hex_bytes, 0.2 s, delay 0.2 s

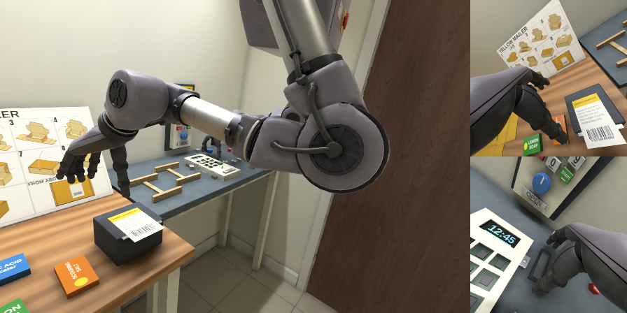R -66 408 1211, 1 100 0, -78 0 62, 86, tips 15 -4 125, 25 97 126, 5 97 125, -11 40 66, -27 37 59. L -238 255 471, 0 100 0, 90 0 -44, 96, tips 15 12 123, 26 -105 124, 5 -106 125, -16 -106 122, -40 -102 103. Base. Camera 443, 4 32 94, 99 -13 0

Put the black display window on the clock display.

8008008138008008001CA800800800800800800800800800800800800800800800800800800800800800000800800800800800800800800800800800800800800800800800800
